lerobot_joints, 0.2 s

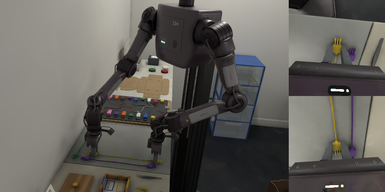R joints 30 0 -33 41 -35 -62 102, 507 -62 13, 0 0 -100, 66 75 0, 21. L joints -17 22 -27 96 -29 -68 19, 276 142 13, 0 0 -100, 66 75 0, 21. Torso joints 935. Base. Camera 979 959 852, -54 -73 -42, -82 58 6
{"right_j1.pos": 29.7, "right_j2.pos": 0.0, "right_j3.pos": -32.7, "right_j4.pos": 41.2, "right_j5.pos": -35.1, "right_j6.pos": -62.3, "right_j7.pos": 102.4, "right_grip.pos": 19, "left_j1.pos": -16.8, "left_j2.pos": 21.8, "left_j3.pos": -27.4, "left_j4.pos": 96.3, "left_j5.pos": -28.7, "left_j6.pos": -68.2, "left_j7.pos": 18.8, "left_grip.pos": 19, "t1.pos": 935.0, "forward.pos": 0.0, "left.pos": 0.0, "turn_left.pos": 0.0}

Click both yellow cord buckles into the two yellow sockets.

{"right_j1.pos": 29.5, "right_j2.pos": 0.1, "right_j3.pos": -32.6, "right_j4.pos": 41.5, "right_j5.pos": -35.3, "right_j6.pos": -62.4, "right_j7.pos": 102.5, "right_grip.pos": 0, "left_j1.pos": -16.8, "left_j2.pos": 21.8, "left_j3.pos": -27.4, "left_j4.pos": 96.3, "left_j5.pos": -28.7, "left_j6.pos": -68.2, "left_j7.pos": 18.8, "left_grip.pos": 0, "t1.pos": 934.9, "forward.pos": 0.0, "left.pos": 0.0, "turn_left.pos": 0.0}
